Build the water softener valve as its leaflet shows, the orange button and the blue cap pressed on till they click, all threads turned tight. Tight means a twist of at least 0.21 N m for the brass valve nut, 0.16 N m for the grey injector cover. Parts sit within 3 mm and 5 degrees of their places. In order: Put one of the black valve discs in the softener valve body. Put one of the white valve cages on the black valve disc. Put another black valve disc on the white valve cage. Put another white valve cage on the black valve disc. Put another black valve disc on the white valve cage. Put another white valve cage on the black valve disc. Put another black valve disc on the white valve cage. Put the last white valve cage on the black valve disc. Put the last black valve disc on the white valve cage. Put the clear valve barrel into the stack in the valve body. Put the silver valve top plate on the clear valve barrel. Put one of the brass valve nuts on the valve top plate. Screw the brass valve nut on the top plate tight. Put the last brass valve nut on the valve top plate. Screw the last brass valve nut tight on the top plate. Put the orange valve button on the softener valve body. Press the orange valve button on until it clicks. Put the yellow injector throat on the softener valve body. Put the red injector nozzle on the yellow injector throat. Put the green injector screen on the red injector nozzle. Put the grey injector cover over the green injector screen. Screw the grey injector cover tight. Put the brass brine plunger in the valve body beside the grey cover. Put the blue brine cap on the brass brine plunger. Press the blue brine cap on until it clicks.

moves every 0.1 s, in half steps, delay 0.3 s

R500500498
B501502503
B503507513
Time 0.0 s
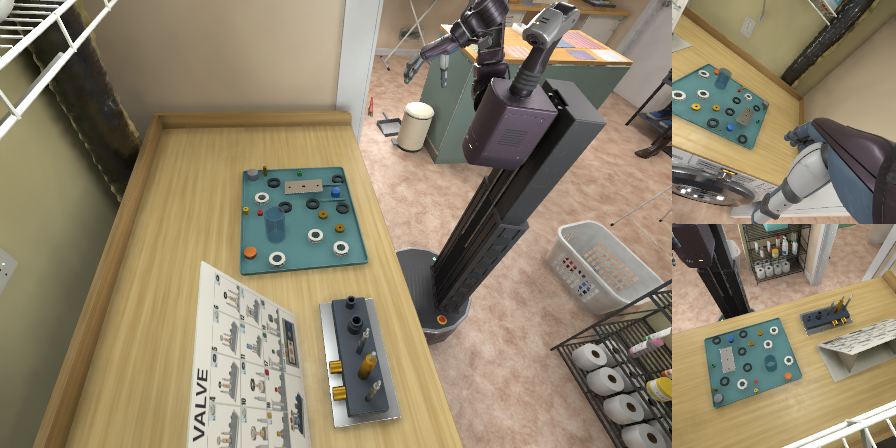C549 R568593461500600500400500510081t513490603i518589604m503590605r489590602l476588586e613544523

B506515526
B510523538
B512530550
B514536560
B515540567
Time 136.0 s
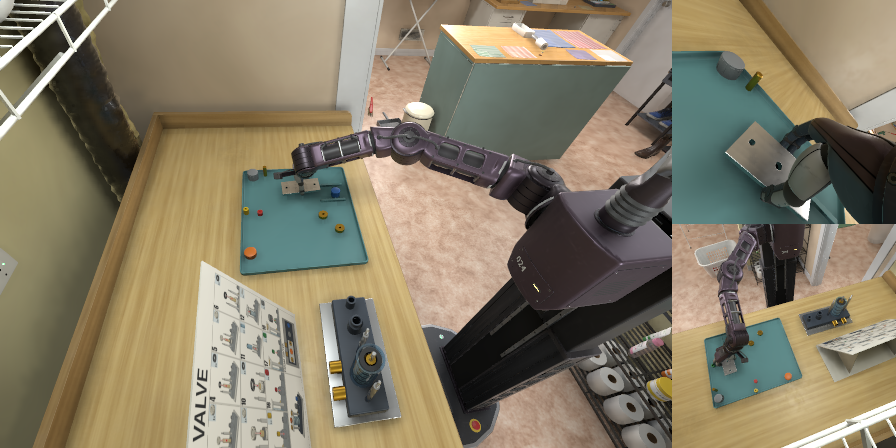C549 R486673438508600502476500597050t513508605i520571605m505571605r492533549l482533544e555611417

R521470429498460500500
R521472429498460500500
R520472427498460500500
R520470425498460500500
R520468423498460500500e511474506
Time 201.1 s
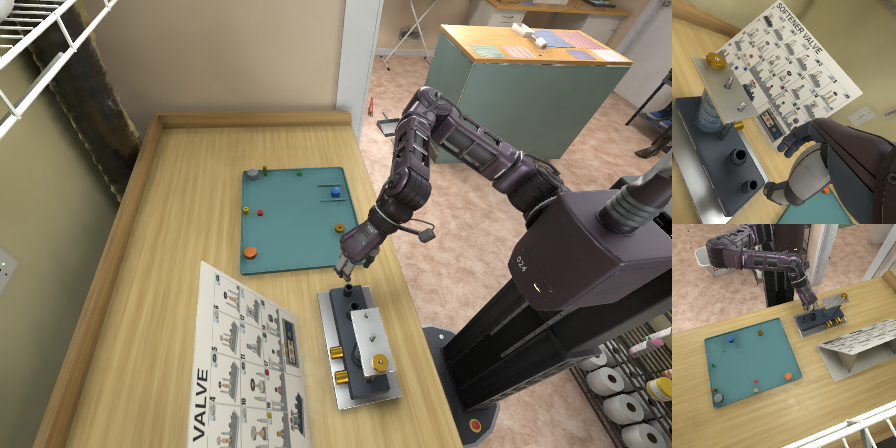C549 R522642345500600500416500446040t512513604i520565605m506565605r492533556l482533550e563595425

R496548603502506500500
R496550603
R495550601500504500500
R493548601
R495542591e552522537
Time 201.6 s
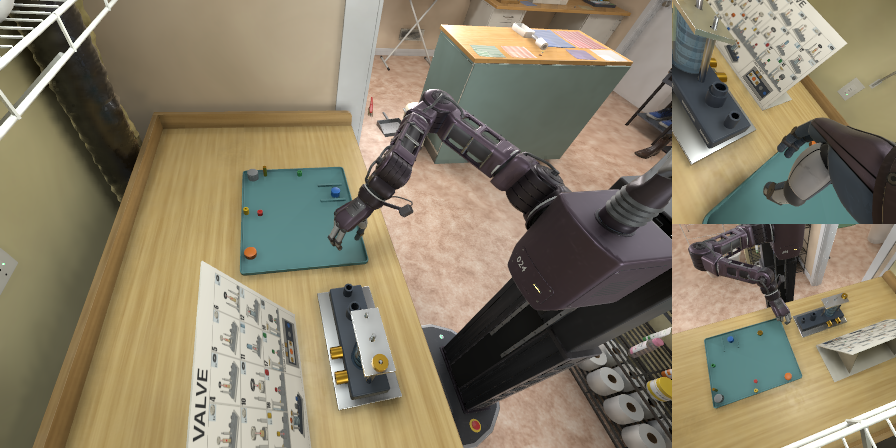C549 R520654373500600500412500452040t512513604i520565605m506565605r492533556l482533550e577605444

R495530570502502500500
R496516544
R498508519
hold
hold
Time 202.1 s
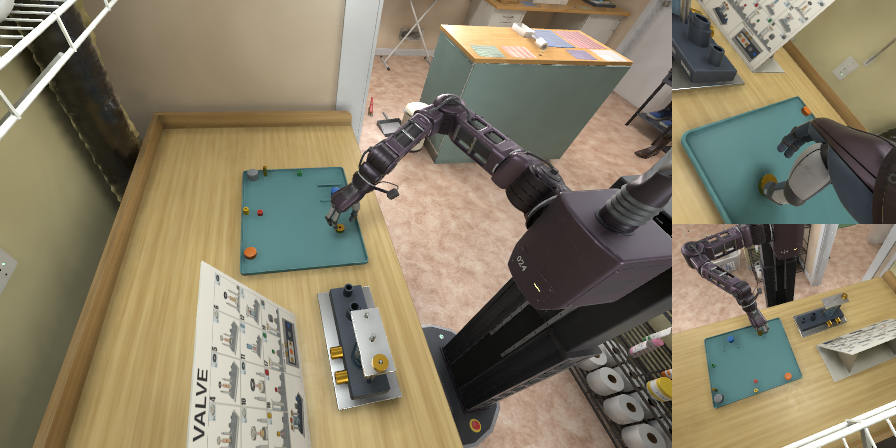C549 R518664396500600500411500454040t512513604i520565605m506565605r492533556l482533550e588611452

hold
hold
hold
R501498494
hold
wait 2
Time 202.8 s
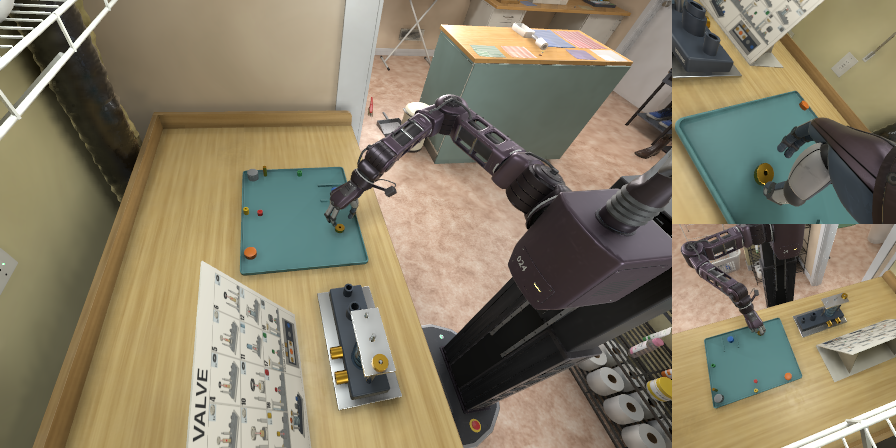C549 R518665398500600500411500454040t512513604i520565605m506565605r492533556l482533550e588611452

R500522498
R500546500
R500550500t501506500i500497500m499498500r500500499
R502538500t500502500i500498500
R502522498t501508500i500496500m500497500l500500499
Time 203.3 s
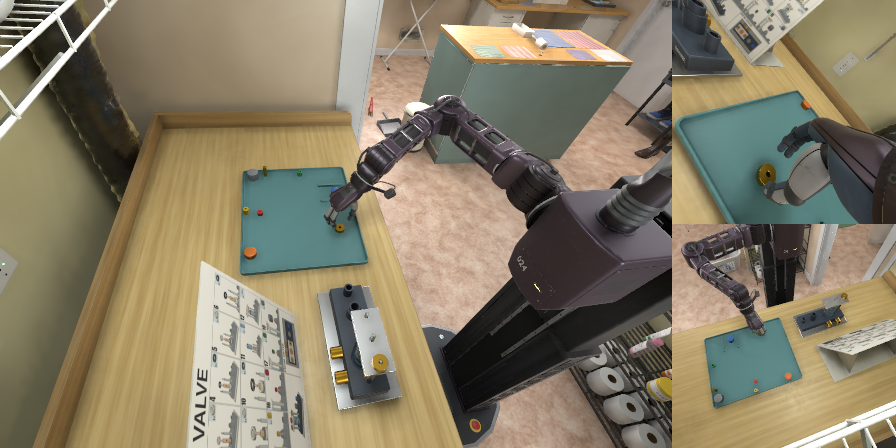C549 R518670397500600500411500454040t512513604i520565605m506565605r492533556l482533550e587612452

Rt500499500i500499500m500499500l500501500
Ri500501500l500500501
Rt500503500i500495500m500495500l500500501
Rt500509500m500490500
Rm500490500
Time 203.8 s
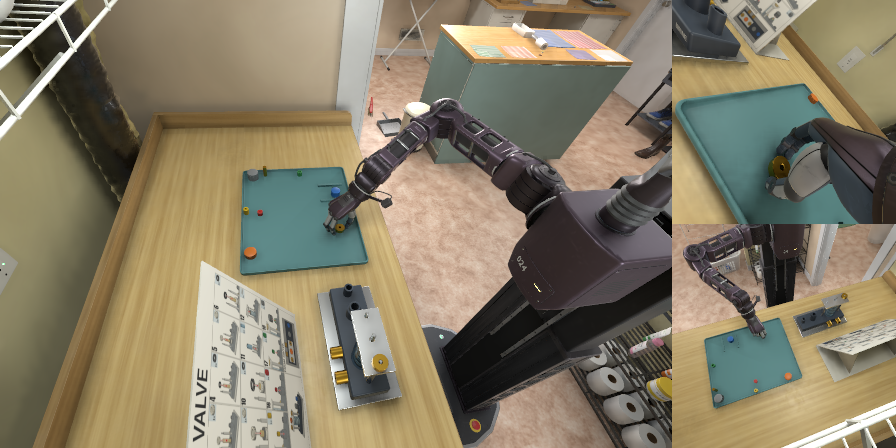C549 R518675397500600500411500454033t513517604i520562605m505563605r492533555l482533550e587614451

Rt500501500i500494500m500495500
Rt500503499i500498499m500498499
Rt500511497i500495499m500495498r500501499l500500498
Rt501520494i499493497m500492496r500500497
Rt501518495i499493498l501500498
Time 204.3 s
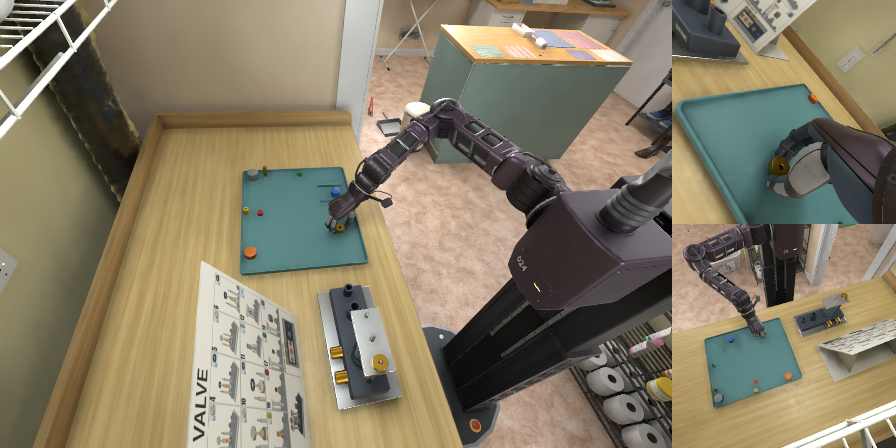C549 R518675397500600500411500454023t513520605i520555605m505556606r492533555l482533550e587614451

Rt500514496m500492497r500500498l501500498
Ri499495499m500491497r500500498
Rr500500498l500500498
Rr500500498l500500498
hold
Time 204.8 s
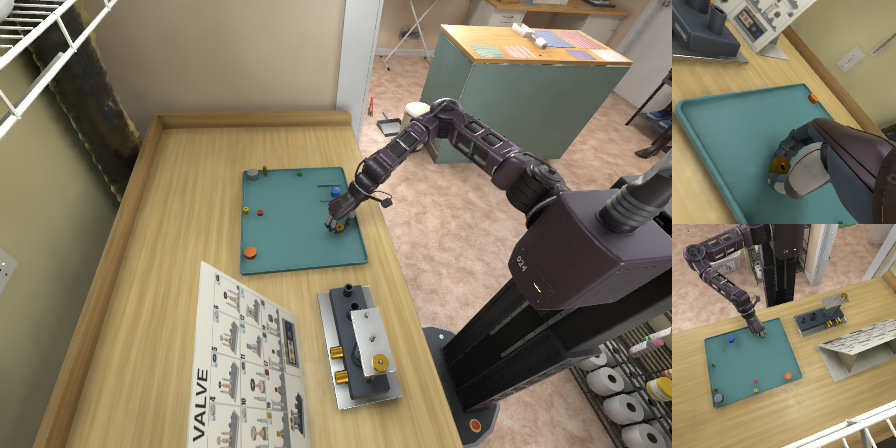C549 R518675398500600500411500454019t514523604i520554605m505557605r492534552l483533547e587614451

R503496495500498502500r500500498l500501498
R503484483500496502500
R502470467500492500500
R502458436500482500500r500501499l500501498
R503450410500476500500e457472470
R504446397500472500500t500514496e447466457
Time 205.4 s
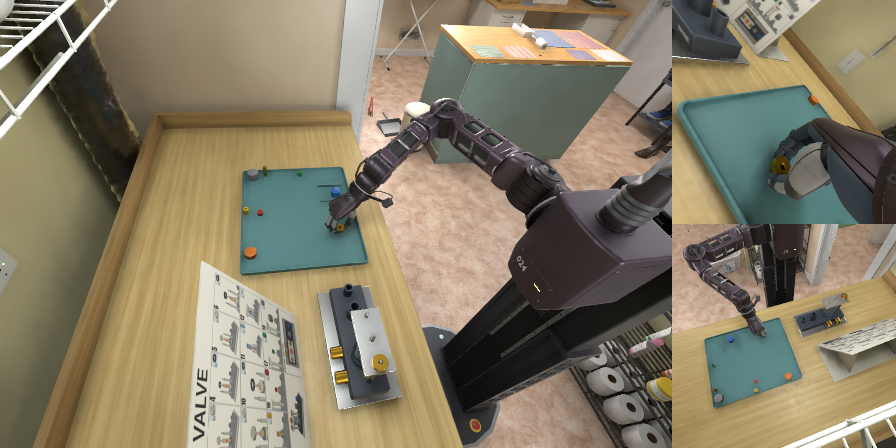C549 R518673396499600500412500452019t513523604i520554605m506557605r492533549l482534545e586613451

R504442395500472500500t500516495i499494498m499490496r499501499
R504440397500472500500t500518495i499493498m499489496
R505436399500472500500t501519494
R507434401500472500500i499492498m500488495r500501499
R507434401500474500500e460460441
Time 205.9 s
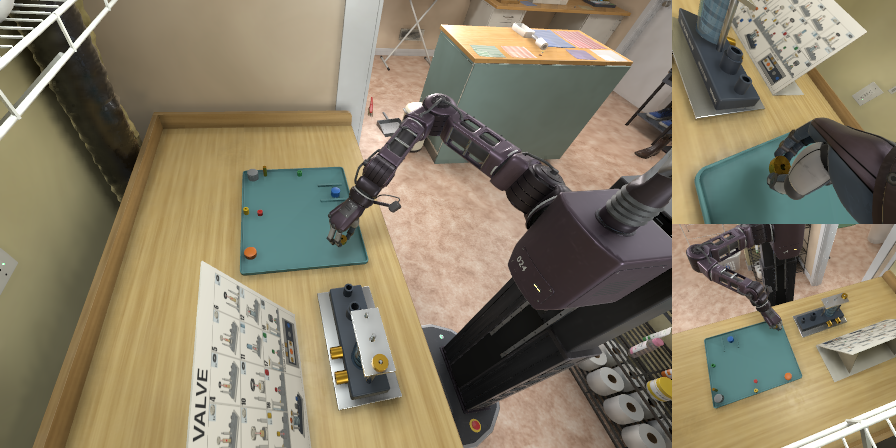C549 R518660372499600500425500434019t513523604i520554605m505557605r492535548l482535543e573605440

R509434400498476500500e463458436
R513434400500476500500
R519440398500476500500
R522450396498478500500
R528464395498478500500
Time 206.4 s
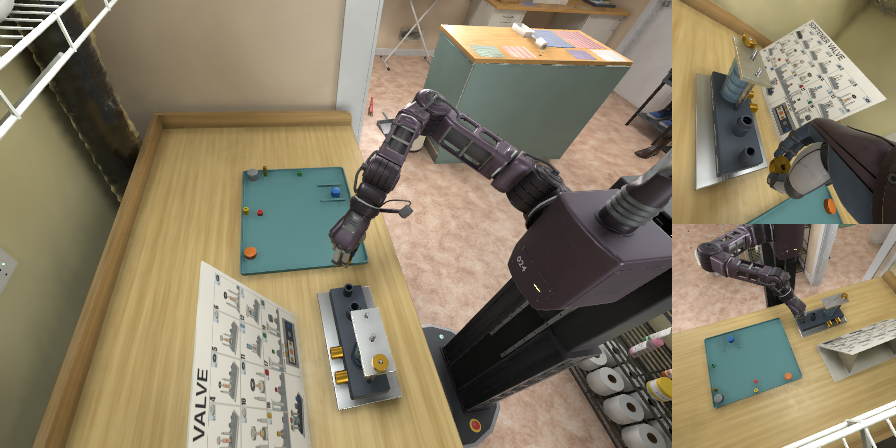C549 R519643347500600500443500418018t513524604i520553605m505557605r492536547l482535543e562595423

R531478398500480500500e477484423
R529490419500484500500e485484436
R525498442500488500500
R515502471
R506504489t500516495i499495498m499489496
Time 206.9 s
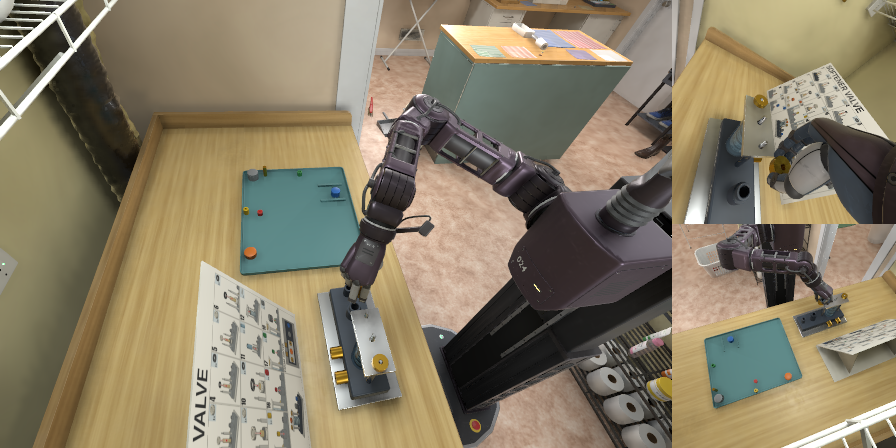C549 R525633320500600501460500408018t513524604i520553605m505556605r492536547l482535543e555590404

R502502498498500500500t499513496i499496499m500490497
hold
hold
hold
hold
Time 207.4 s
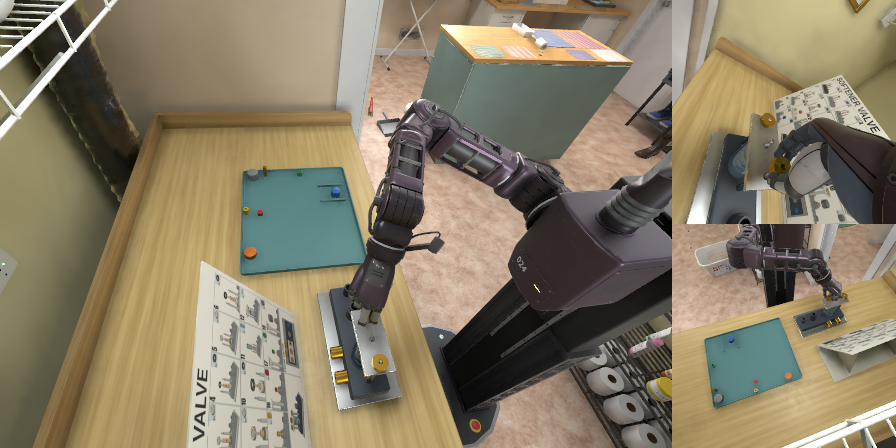C549 R527634315500600500464500407019t513523604i520553605m505557605r492536547l482535543e554590401

hold
R504500499
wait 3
R504500499
R504502501
R504506501
R504508499
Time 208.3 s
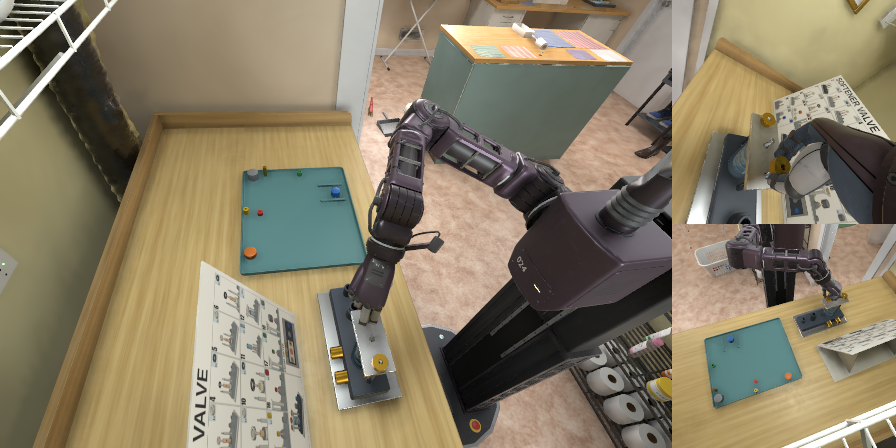C549 R527634315500600500463500407019t513523604i520553605m506557606r492536547l482535543e554590401

R504510497
R504510497
R504508497
R504508497t501513497i500496499m499489496
R504508497
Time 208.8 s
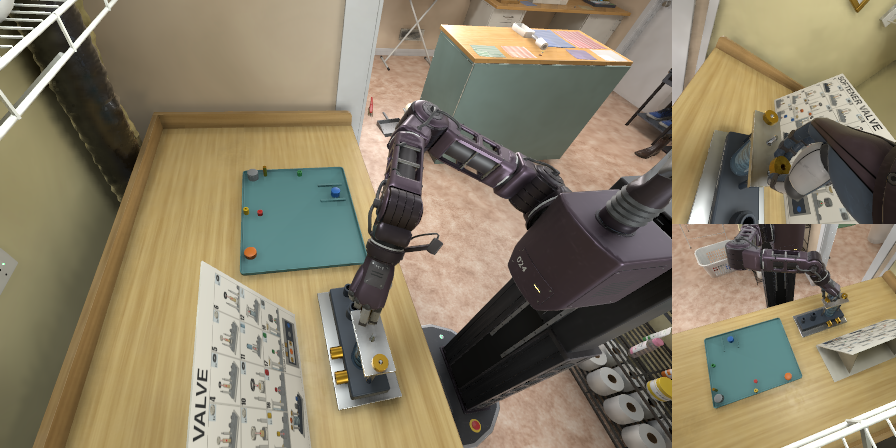C549 R528637316500600500463500407019t513523604i520553605m506557606r492536547l482535543e554591402

R504510497
R504508497
hold
Rt501516495i499497499m500489495
Rt501518494i499496499m500488495
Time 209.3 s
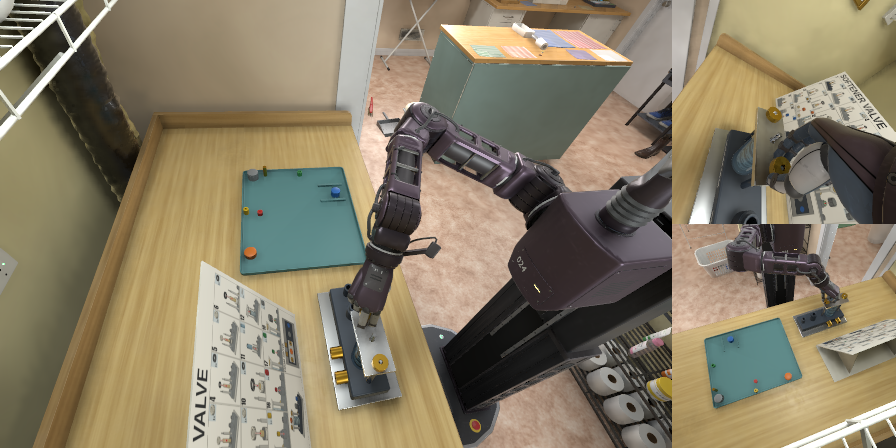C549 R528639316500600500463500407019t513523604i520552605m505556605r492536547l482535543e553593402

Rt501520493i499495498m500487494
R504502497502520500500
R504502497502556500500
R504500497500582500500
R504500499500592502500
R504500499500594502500e514452444
R504500499500594500500e515454430
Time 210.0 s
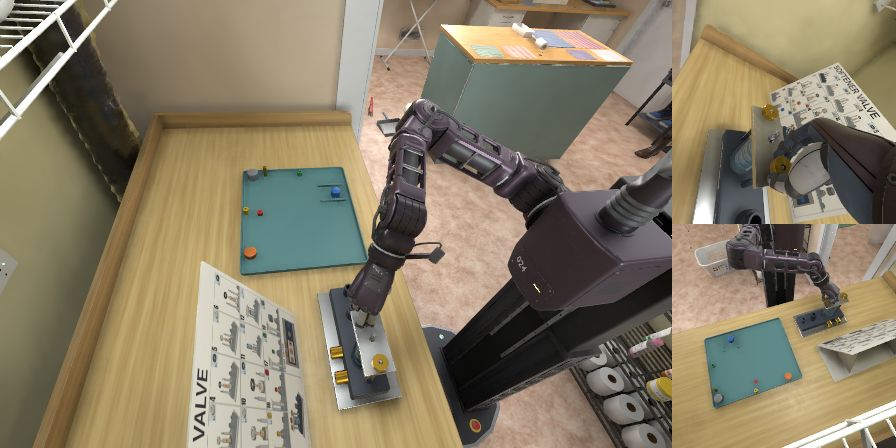C549 R528639315500600500442500419018t513524604i520552604m506557605r492536547l482535543e555587399

R504500499500574500500t501509497i499497499m499492497e516460438
R504500501500538502500t500499500i500499500m500499500
Rt500497500i500502500m500502500
R505500503502502500500t500496500i500504500m500503500
R504500501t500489500i500511500m500509499r500500501l500500501
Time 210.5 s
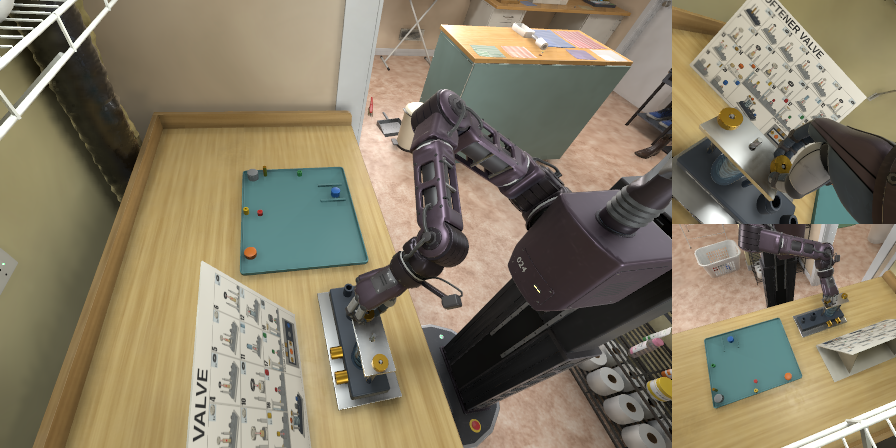C549 R527639315500600500402500478019t512525604i520554605m506558605r492536547l482535543e558577386

Rt500489500i500513500m500511499r500497503l501498502
Ri499512500m500507500r500498505l500498504
Ri499505500m499501500r500499503l500499503
Ri499500500r500500502l500500502
Rr500501503l500501503
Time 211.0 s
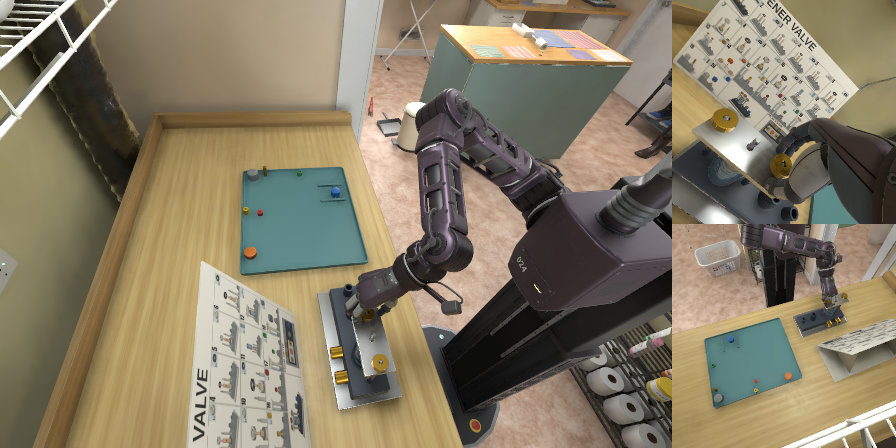C549 R528639316500600500402500480041t512514604i521566605m506569605r492534549l482534544e558577386

hold
Rr500500504
R498498498r500500502
R491498498
R489498498
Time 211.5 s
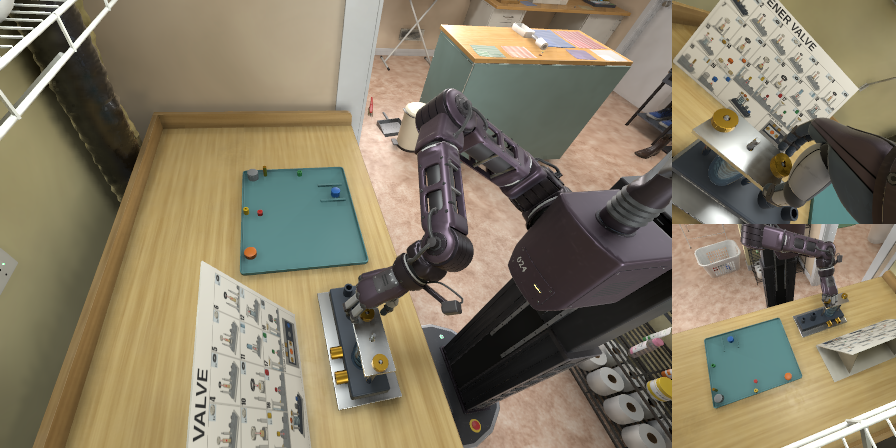C549 R528639315500600500402500480044t512511604i520568605m505568605r492534554l482534549e558577386

hold
hold
hold
R491498498
R480498494500498500500
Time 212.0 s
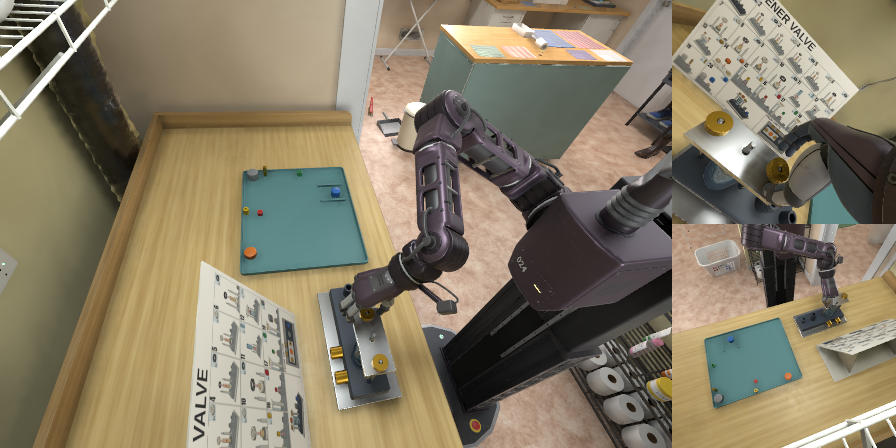C549 R526639315500600501402500480044t512511604i520568605m505568605r492534555l482534549e558577386

R481500487
R490500480
R489500478t501505501
R484500481t503507501
R478500490t503509501
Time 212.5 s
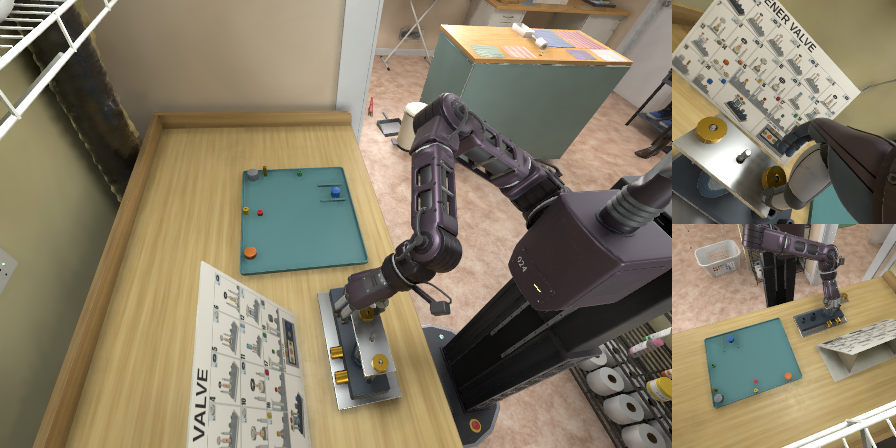C549 R523639314500600501402500479050t511505604i520568605m505568605r492534555l482534549e557579384

R476500501t501512500
R478500511t499513500
R481502520t496512499
R491502526t493508499
R501502528t491503499
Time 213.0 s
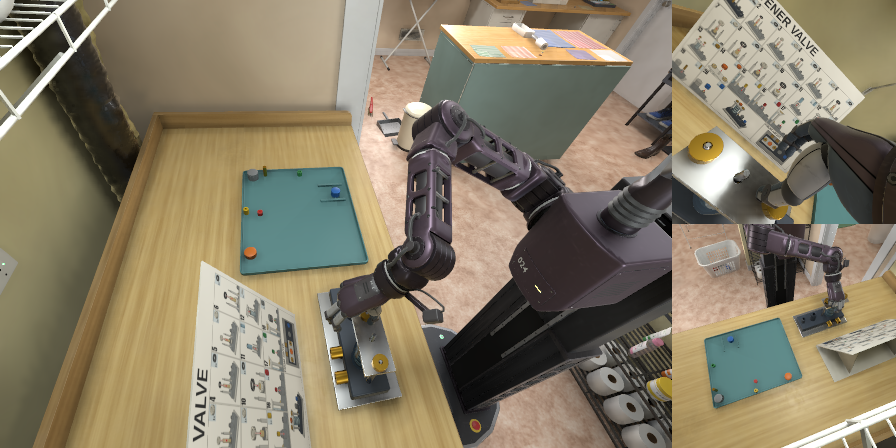C549 R518638311500600500402500479045t519510605i520568605m505568605r492534555l482534549e556580382

R513500524t491497500
R520500519500500500500t492492501
R526500507t494489501e506488509
R528500497t497487501
R526502487t501486501
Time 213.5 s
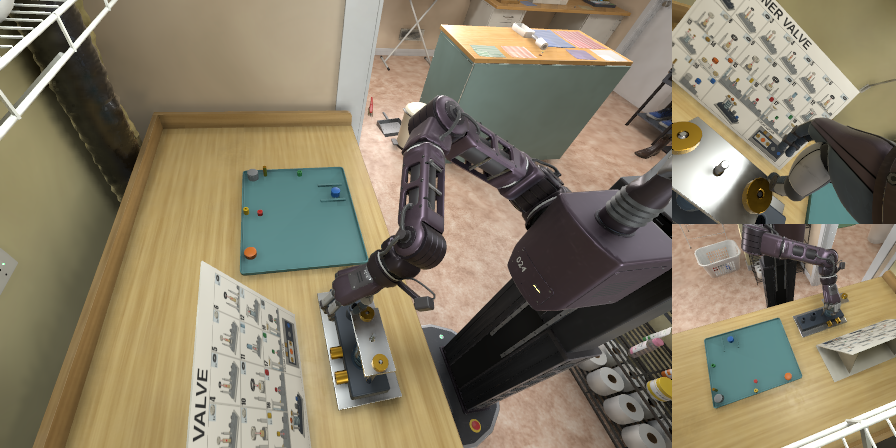C549 R518639317500600500402500480032t510523603i520568605m505568605r492534555l482534549e556580387

R520502480t504487501
R513500475t507490501
R503500473t510495501
R493500477t508500501
R485500485t506504500
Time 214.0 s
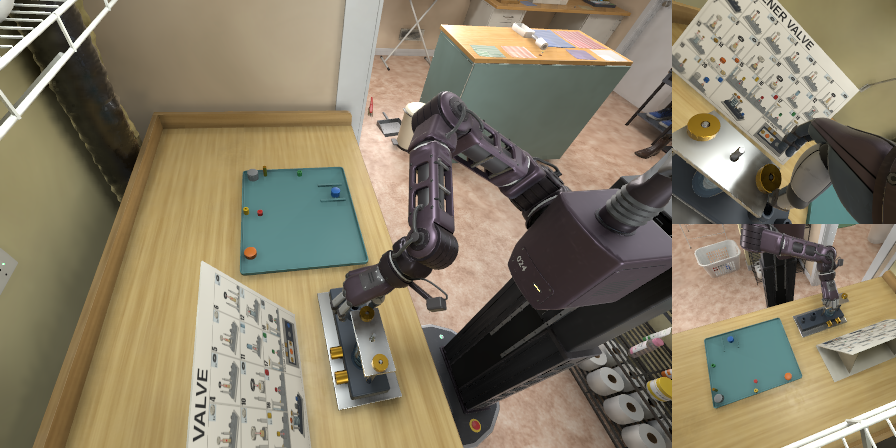C549 R523639315500600500402500480050t507505604i520568605m505568605r492534555l482534549e557578385

R480500494t503505500
R480500502t501508500
R482500510t498508500
R485500517t495508500
R492500524t494508500
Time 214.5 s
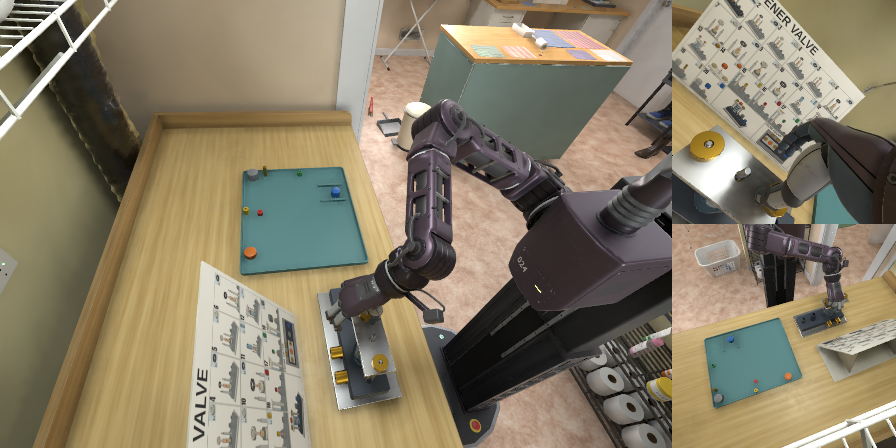C549 R519639311501600500402501480051t519505604i520568605m505568605r492534555l482534549e556580382

R500500529t492506500
R510502529
R519502525t488497501
R527502515t486491501e506490511
R531502504t485485501e507490503
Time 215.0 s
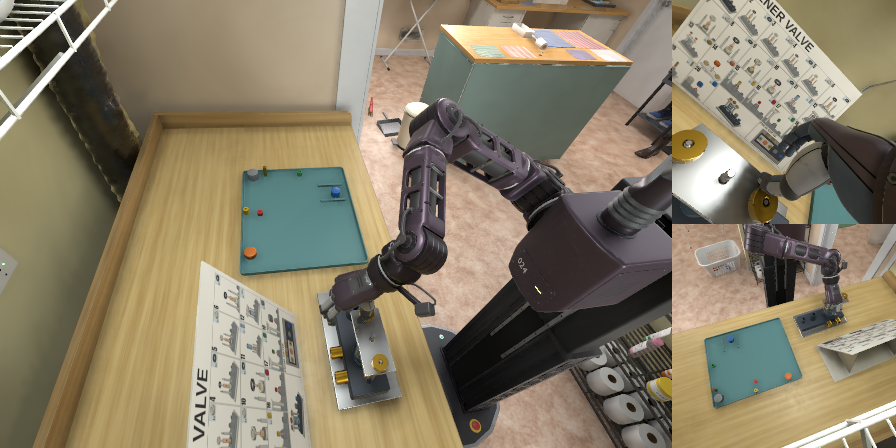C549 R517638315500600500402500480034t522521603i520568605m505568605r492534555l482534549e556580386

R531504490t490480501e505492493
R524502479t496480501
R513500473t501486500
R501500475t504493500
R490502482t507501501
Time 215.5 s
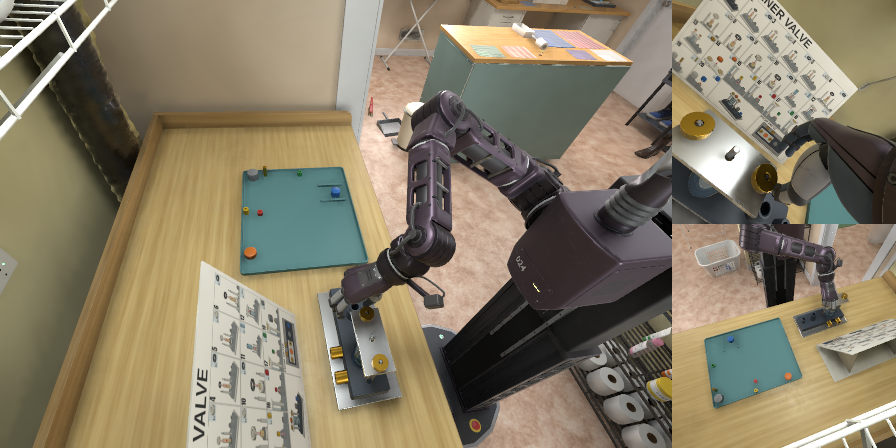C549 R522639316500600500402500480046t503509604i520568605m505568605r492534555l482534549e557578386

R485500485t508506501
R480500492t509510501
R477500498t507513501
R477500509t504515500
R479502516t500516500
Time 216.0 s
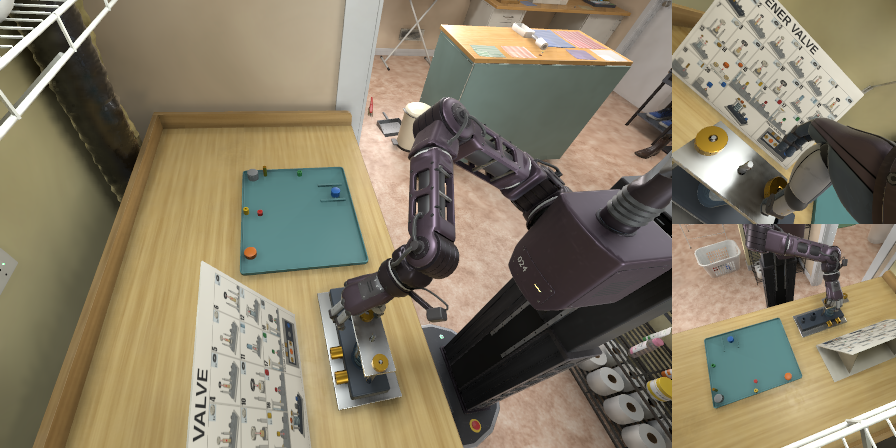C549 R521639312501600500402501480056t512500604i520568605m505568605r492534555l482534549e557580382

R489502525t496515499
R500502529
R511500526t492503500
R520500520t490496501
R526500509t490491501
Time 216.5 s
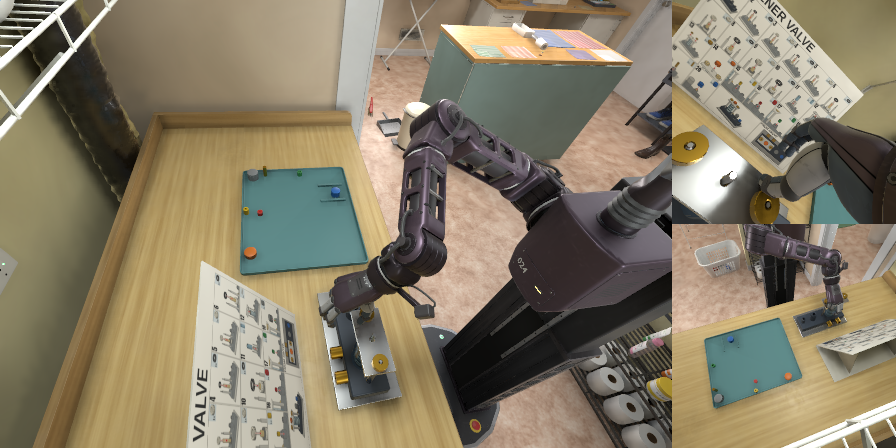C549 R517639314500600500402500480034t521521603i520568605m505568605r492534555l482534549e556580385

R529502500t491486501
R526502489t496483502
R524502479t500481502
R515500473t504484501
R505500473t508490501
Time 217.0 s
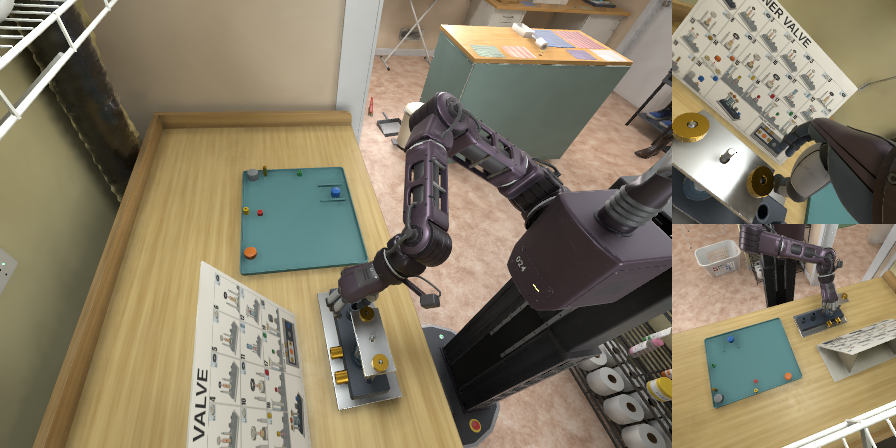C549 R521639317500600500402500480036t505520603i520568605m505568605r492534555l482534549e557579387

R491500477t510497501e500498480
R485500485t508501501
R480500494t505505501
R480500502t503507500
R482500510t500510500
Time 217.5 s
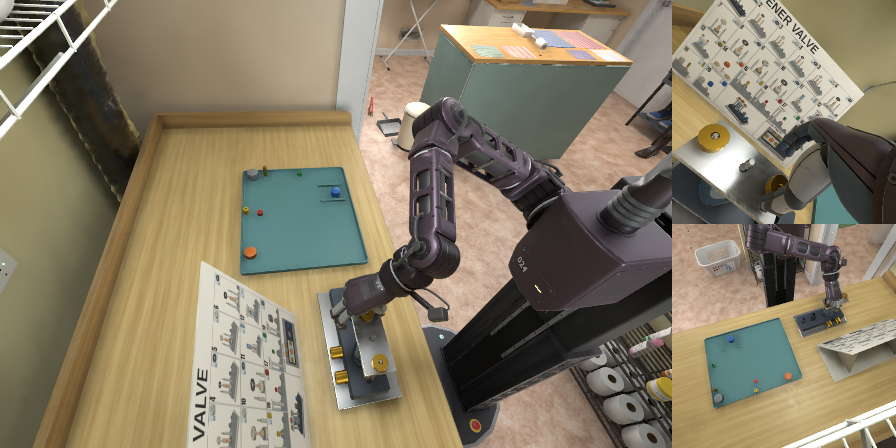C549 R521639312500600500402500480054t513501604i520568605m505568605r492534555l482534549e557579382

R485500517t497513500
R490500522t495513500
R497500527t493511500
R508500529t490508500
R516502528t487502500
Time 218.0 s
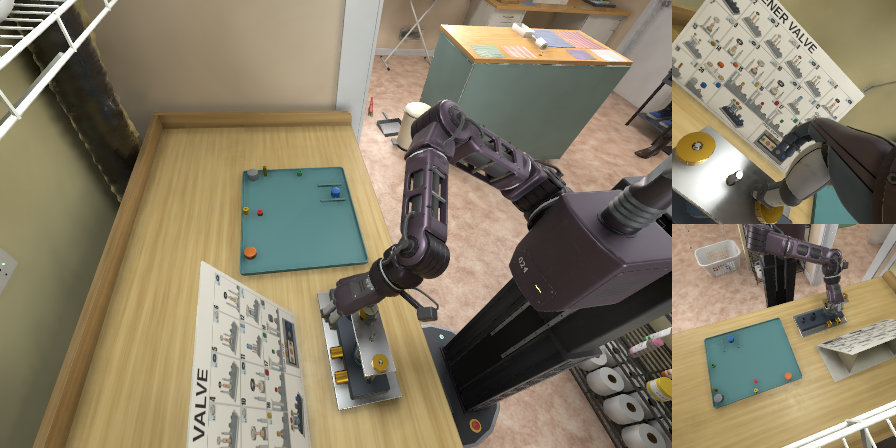C549 R518639313500600500402500480047t525508604i520568605m505568605r492534555l482534549e556580383

R524502518t485495501
R530502506t484488502
R529502492t486482502
R525504481t492479502
R517502482t498482501
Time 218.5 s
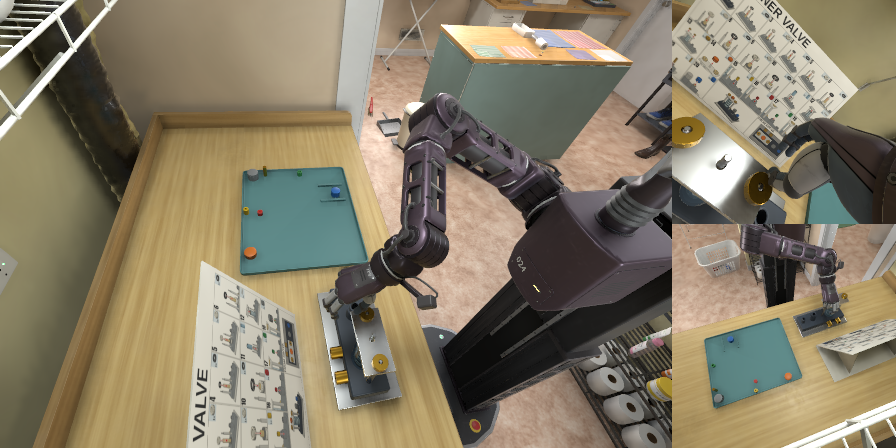C549 R520639318500600500402500481028t511528602i520568605m505568605r492534555l482534549e557579387

Rt503488500
R503500495t507495500
Rt509503501
Rt508506501
Rt506507501
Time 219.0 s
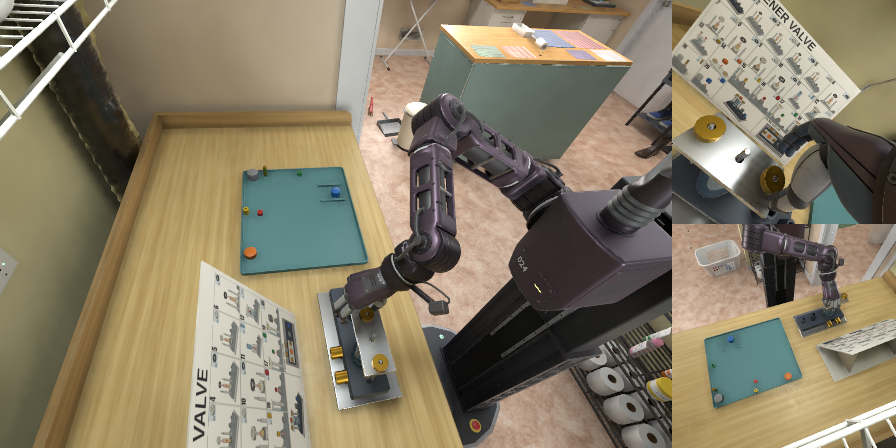C549 R523639315500600500402500480051t504504604i520568605m505568605r492534555l482534549e557579385

Rt504508500
Rt503508500
R498500490t503508500
R496500480t503508500
R489500476t502509499
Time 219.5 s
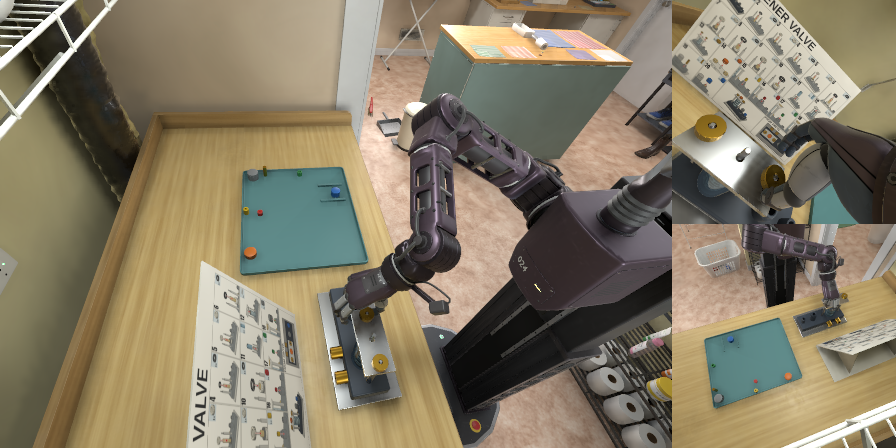C549 R523639315500600500402500480048t512507604i520568605m505568605r492534555l482534549e557579385

R481500475t502510499
R469500478t500511499e500506478
R462500485
R466500505t498501500
R475500527t498496500
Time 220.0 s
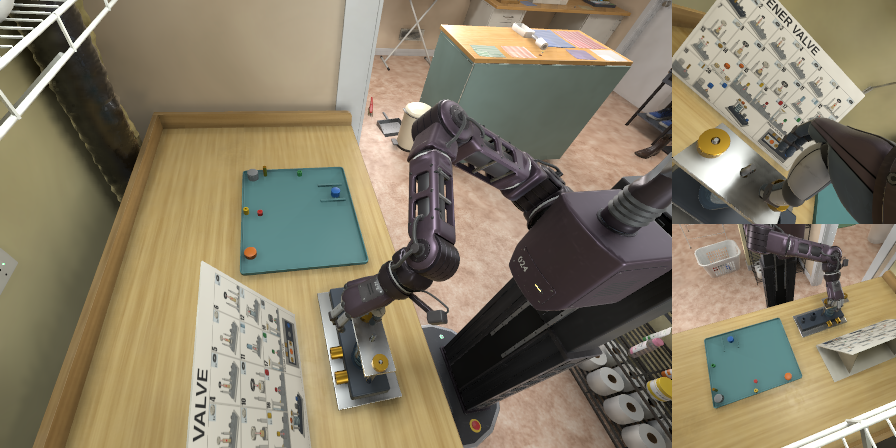C549 R519639310500600500402500480041t515514604i520568605m505568605r492534555l482534549e556580380

R490498543t499494501
R507498546
R524498538
R536498528t500499500
R545500510e509482517
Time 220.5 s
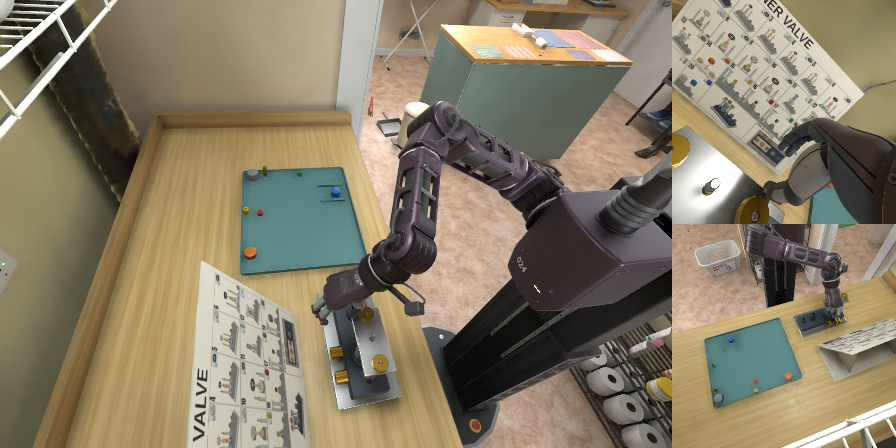C549 R514639317500600500402500480044t513512604i520568605m505568605r492534555l482534549e556582386

R546498495e510480500
R540500478
R528500468
R515500475
R509498486
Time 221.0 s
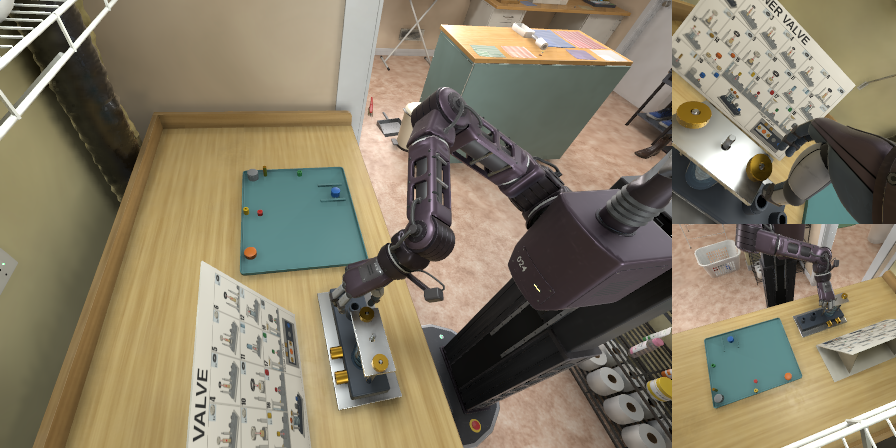C549 R524639319500600500402500480044t513511604i520568605m505568605r492534555l482534549e558578389

R505498495
hold
hold
R491500496
R480500492
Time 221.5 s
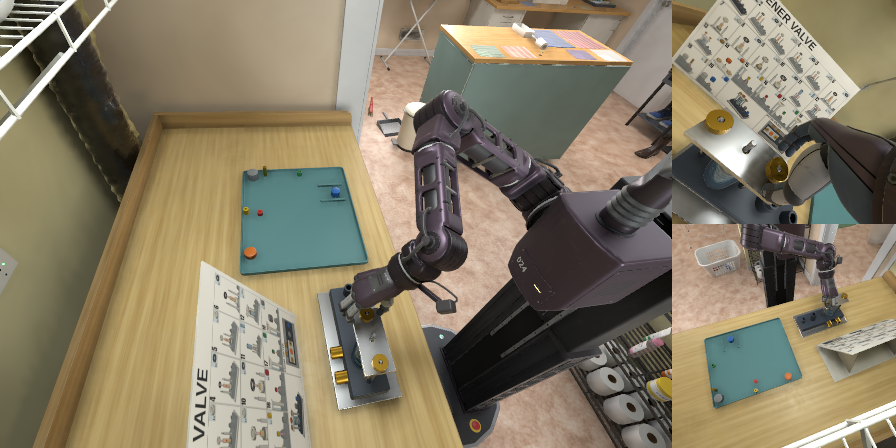C549 R526639316500600500402500480044t513511604i520568605m505568605r492534555l482534549e558578386

R483500485
R490500480
R490500480t500505500
R484500483t501507500
R478500490t501509500
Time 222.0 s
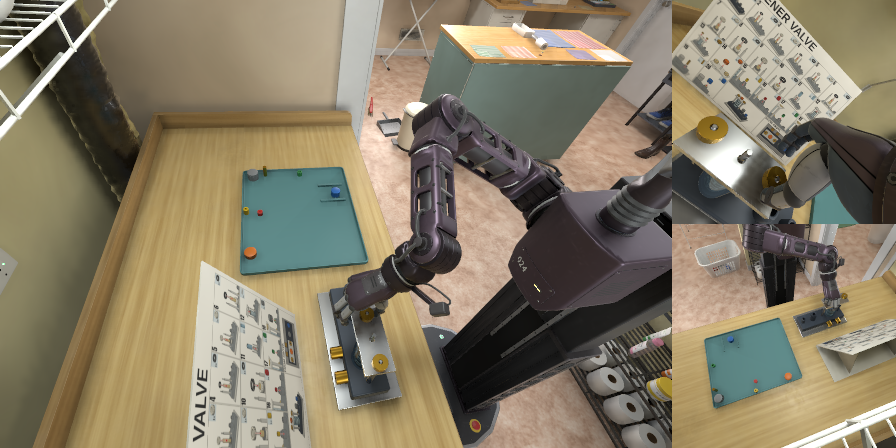C549 R523639313500600500402500480050t512506604i520568605m505568605r492534555l482534549e557579384

R476500501t500510500
R478502512t498511500
R481502520t495510499
R491500526t492508499
R501500528t490503499
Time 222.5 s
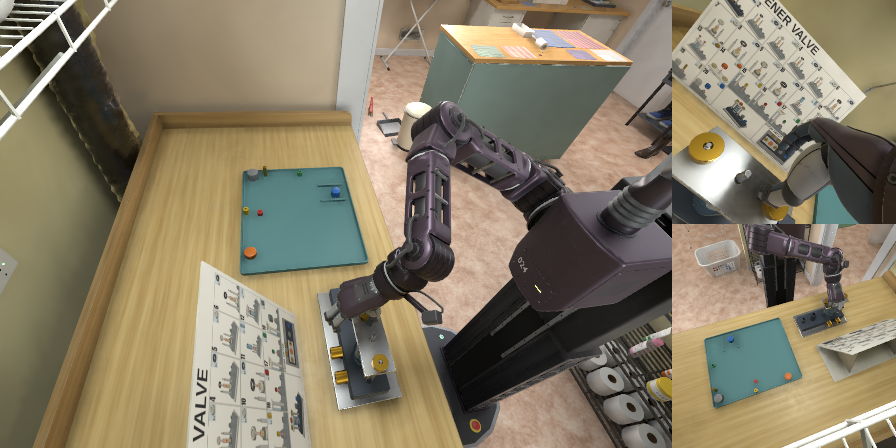C549 R518639311500600500402500480045t519510605i520568605m505568605r492534555l482534549e556581382

R513500526t491497500
R522502518t493493501e505488517
R526502507t495490501
R528500497t498487501
R526500487t502487501
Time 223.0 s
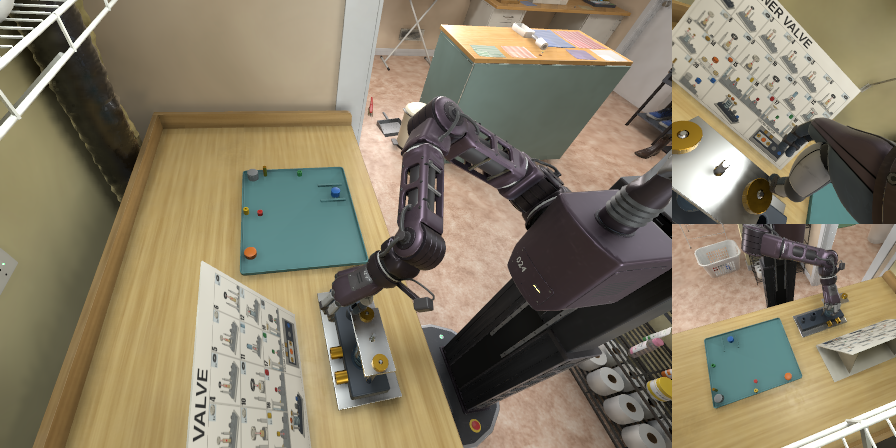C549 R518639317500600500402500480033t510522603i520568605m505568605r492534555l482534549e556580387

R520500480t505488501
R513500475t508491501
R503500473t510496501
R491500477t509500501
R484500483t506504501
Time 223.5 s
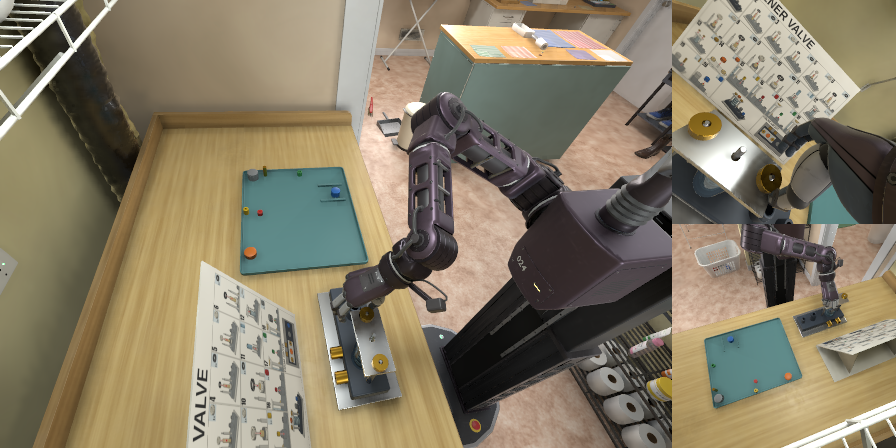C549 R523639315500600500402500480050t507505604i520568605m505568605r492534555l482534549e557579385

R474500483t503505500
R466500484t501507500
R467500500t499506500
R474498523t497504500
R490498541t497502500e501496536
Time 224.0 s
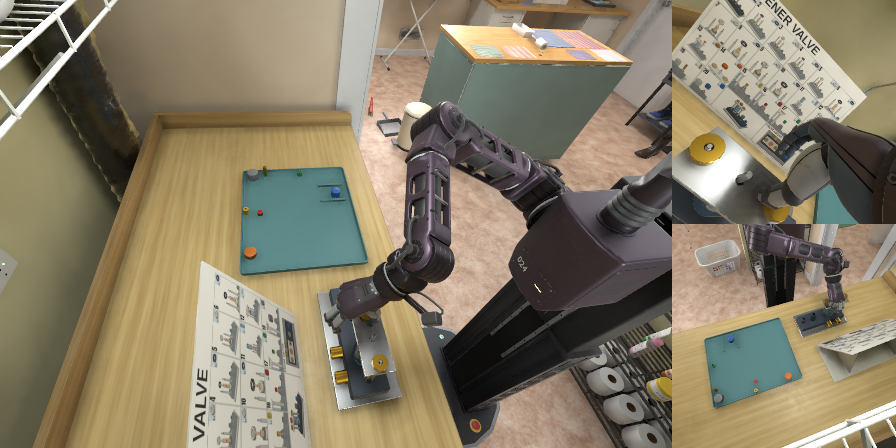C549 R517640310501600500402501480048t516508605i520568605m505568605r492534555l482534549e556581380

R507500546e506490542
R524498540t498500500
R536498530t499500500
R545500512
R546498495
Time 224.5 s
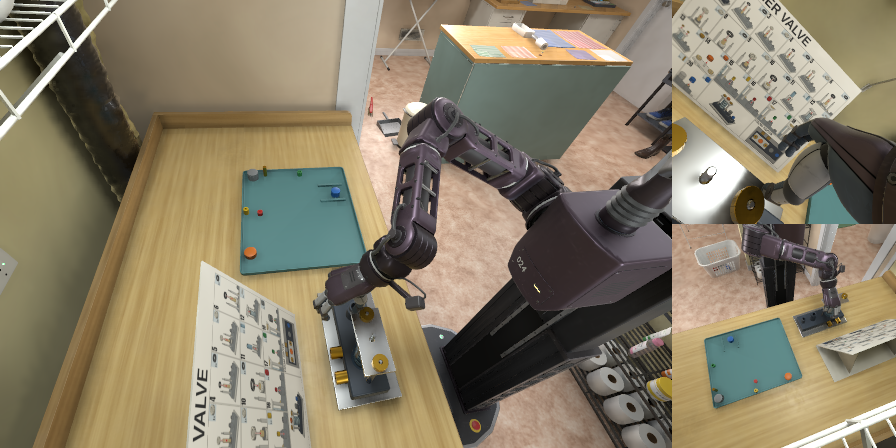C549 R515640319500600500402500480044t513511605i520568605m505568605r492534555l482534549e556581388

R540498476
R528500468
R517500474
R508500486
R503498495
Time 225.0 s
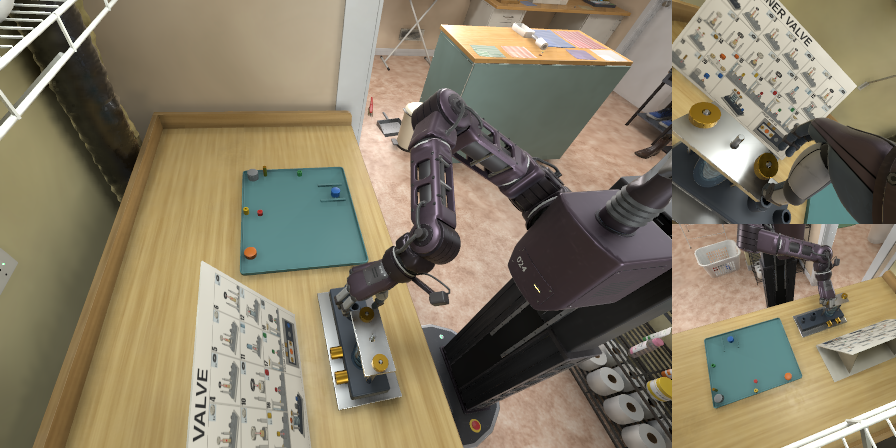C549 R525640317500600500402500480044t513511605i520568605m505568605r492534555l482534549e557578388

hold
hold
hold
R506502499t500504500i500495500m500495500l501499501
R510504500500492500500
R508502500500458500500t500501500i500500501m501500500e497506535
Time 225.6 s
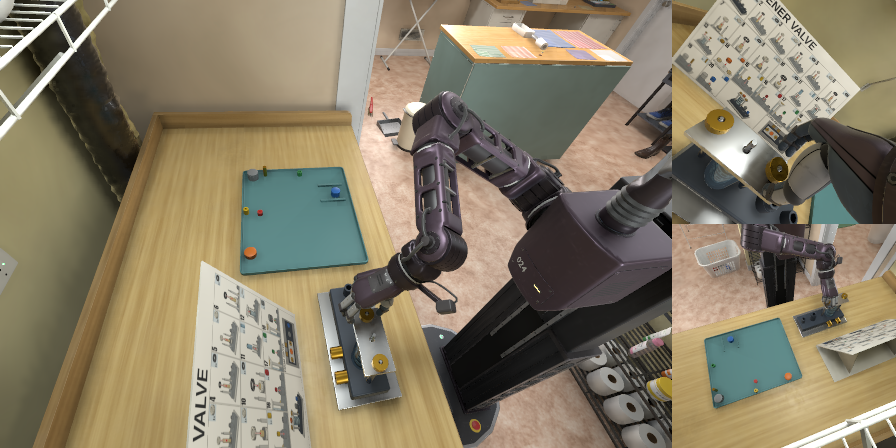C549 R526639316500600500402500480044t513511605i520568605m505568605r492534555l482534549e557578386

R504500499500418500500t500509499i500497500m500497500r500500499e494520562
R502500502500398500500t500501500i500499500m500500501r500499500
R502500502500394500500t500509498i500494499m500495499r500500499l500500499
R502498498498394500500t500497500i501500500m500499500r500500501l500500501
R501498496498402500500i500501500l500500501e476584523
